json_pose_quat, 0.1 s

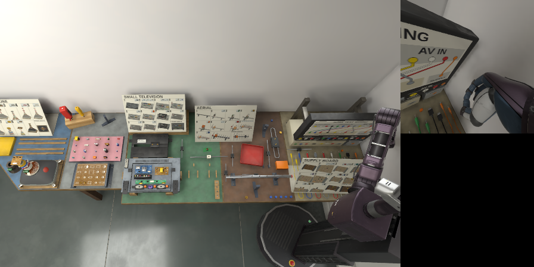R 4 -555 1079, 9 -5 -100, -50 -87 0, 0, tips 14 33 90, 17 42 91, 6 37 57, -8 35 51, -18 34 46. Base. Camera 584 542 2472, 22 -37 -90, -84 -54 1
{"arm": {"position": [0.004, -0.555, 1.079], "rotation": [0.012, 0.965, -0.257, 0.048], "gripper": 0.000, "thumb": [0.014, 0.033, 0.090], "index": [0.017, 0.042, 0.091], "middle": [0.006, 0.037, 0.057], "ring": [-0.008, 0.035, 0.051], "little": [-0.018, 0.034, 0.046]}, "base": [0.000, 0.000, 0.000]}

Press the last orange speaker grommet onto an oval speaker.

{"arm": {"thumb": [0.015, 0.035, 0.089], "index": [0.017, 0.041, 0.090], "ring": [-0.008, 0.035, 0.050], "little": [-0.018, 0.034, 0.045]}, "base": [-0.002, -0.010, 0.011]}
